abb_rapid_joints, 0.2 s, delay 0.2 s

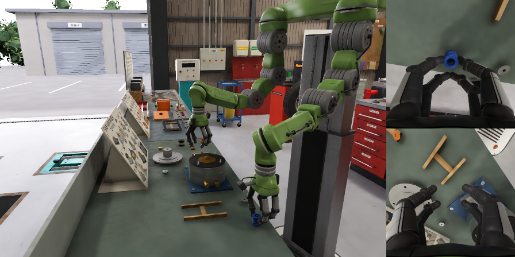R joints 5 -8 45 71 128 138 9, 489 -235 100, 0 0 -100, -40 92 0, 48, tips 18 -34 147, 18 30 147, -18 29 147, -18 -30 147. L joints 10 12 45 26 149 101 -142, 571 283 27, 0 0 -100, -19 -98 0, 20, tips 19 18 146, 18 -18 147, -18 -6 145, -18 5 145. Torso joints 837. Base. Camera 1107 794 519, -48 -84 -28, -87 50 -1
T_ROB_R: MoveAbsJ [5.3,-8.1,45.1,70.7,127.8,137.7,8.7], vmax, fine, tool0;
T_ROB_R: g_MoveTo 47.8;
T_ROB_R: Set_thumb [18.4,-33.7,147.0];
T_ROB_R: Set_index [18.4,30.1,146.7];
T_ROB_R: Set_middle [-18.4,29.5,146.7];
T_ROB_R: Set_ring [-18.4,-30.1,146.8];
T_ROB_L: MoveAbsJ [10.0,12.4,45.1,26.3,148.8,101.1,-142.0], vmax, fine, tool0;
T_ROB_L: g_MoveTo 20.1;
T_ROB_L: Set_thumb [18.7,18.1,146.2];
T_ROB_L: Set_index [18.4,-17.9,146.5];
T_ROB_L: Set_middle [-18.4,-6.2,145.2];
T_ROB_L: Set_ring [-18.4,5.1,145.4];
Set_torso [837.4];
Set_base [0.0,0.0,0.0];

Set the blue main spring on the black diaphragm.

T_ROB_R: g_MoveTo 33.5;
T_ROB_R: Set_thumb [18.4,-26.0,145.5];
T_ROB_R: Set_index [18.4,20.6,145.3];
T_ROB_R: Set_middle [-18.4,21.4,145.3];
T_ROB_R: Set_ring [-18.4,-20.6,145.3];
T_ROB_L: MoveAbsJ [9.7,11.6,46.5,26.7,148.2,102.4,-142.3], vmax, fine, tool0;
T_ROB_L: g_MoveTo 5.5;
T_ROB_L: Set_thumb [18.7,8.9,143.3];
T_ROB_L: Set_index [18.4,-4.6,142.2];
T_ROB_L: Set_middle [-18.4,4.1,140.1];
T_ROB_L: Set_ring [-18.4,-5.4,140.2];
Set_base [0.2,0.0,0.0];
